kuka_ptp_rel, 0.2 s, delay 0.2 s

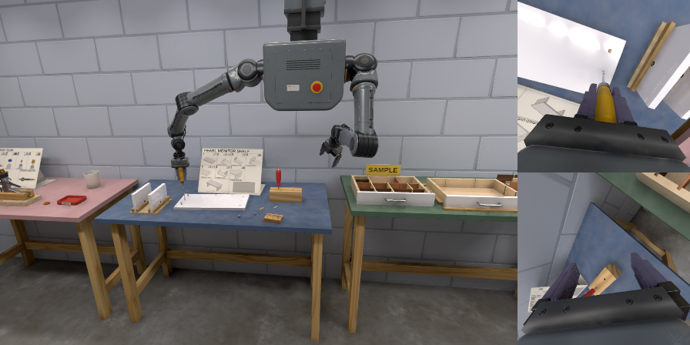R joints -38 1 -12 130 -3 -60 -125, 313 -130 263, 50 22 -84, -55 -66 -50, 94. L joints -18 69 -10 56 -55 -2 65, 202 719 161, 0 0 -100, -20 98 0, 27. Torso joints 698. Base. Camera -1364 -53 748, 93 18 -32, 18 -98 -4

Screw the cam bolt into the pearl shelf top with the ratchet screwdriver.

R: PTP_REL {A1 -0.02, A2 -0.01, A3 0.10, A4 0.01, A5 -0.15, A6 0.00, A7 0.08}
L: PTP_REL {A1 -0.29, A2 -2.73, A3 5.72, A4 -0.71, A5 -2.18, A6 -4.13, A7 16.14}
L: GRIP(0.3)
